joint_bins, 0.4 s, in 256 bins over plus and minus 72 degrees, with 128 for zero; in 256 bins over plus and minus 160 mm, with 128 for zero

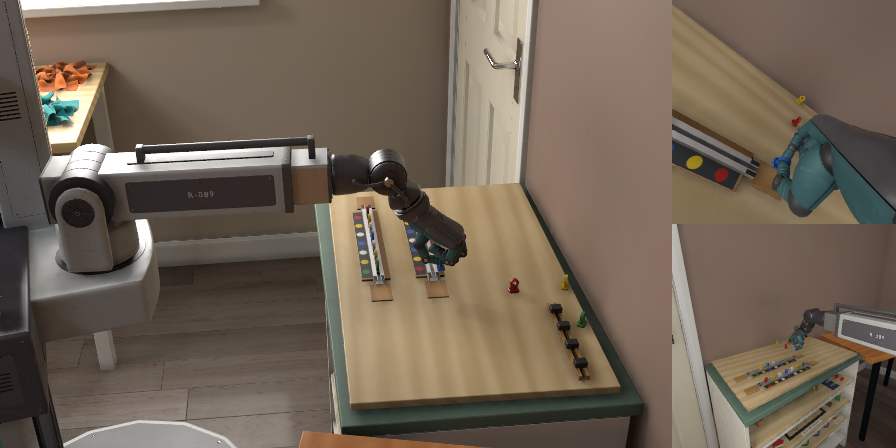R joints 15 91 46 -4 -58 7, 654 -158 843, -6 3 -100, 93 -36 -6, 0, tips 18 40 104, 20 54 103, 7 33 70, -8 29 64, -17 31 57. Torso joints 543. Base. Camera 71 -1527 1793, 23 84 -50, 96 -29 -3

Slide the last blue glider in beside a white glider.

130 123 123 132 133 121 0 128 127 130 128 128 130 128 128 128 128 128 128 128 129 127 128 128 128 128
